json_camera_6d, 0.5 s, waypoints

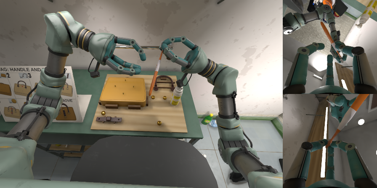R 78 -159 407, -90 -41 -15, 20 -8 -98, 6, tips 0 -15 146, 6 7 144, -5 7 143. L -10 -91 385, 90 41 14, -18 7 98, 34, tips 0 25 147, 22 -13 147, -21 -12 146. Base. Head 3 51. Camera 623, 0 -62 -78
{"right": {"position": [0.078, -0.159, 0.407], "rotation": [-0.391, 0.908, -0.152, 0.196, -0.079, -0.977], "gripper": 0.006, "thumb": [0.000, -0.015, 0.146], "index": [0.006, 0.007, 0.144], "middle": [-0.005, 0.007, 0.143]}, "left": {"position": [-0.010, -0.091, 0.385], "rotation": [-0.387, 0.911, -0.140, -0.184, 0.073, 0.980], "gripper": 0.034, "thumb": [0.000, 0.025, 0.147], "index": [0.022, -0.013, 0.147], "middle": [-0.021, -0.012, 0.146]}, "base": [0.000, 0.000, 0.000], "head": [0.044, 0.896]}

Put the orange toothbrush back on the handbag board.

{"right": {"position": [0.077, -0.159, 0.407], "rotation": [-0.391, 0.908, -0.152, 0.196, -0.079, -0.977], "gripper": 0.000, "thumb": [0.000, 0.002, 0.138], "index": [-0.006, -0.004, 0.134], "middle": [0.007, -0.004, 0.134]}, "left": {"position": [0.038, -0.067, 0.394], "rotation": [-0.292, 0.952, -0.094, -0.205, 0.034, 0.978], "gripper": 0.034, "thumb": [0.000, 0.024, 0.146], "index": [0.022, -0.013, 0.147], "middle": [-0.022, -0.012, 0.146]}, "base": [0.000, 0.000, 0.000], "head": [0.044, 0.896]}
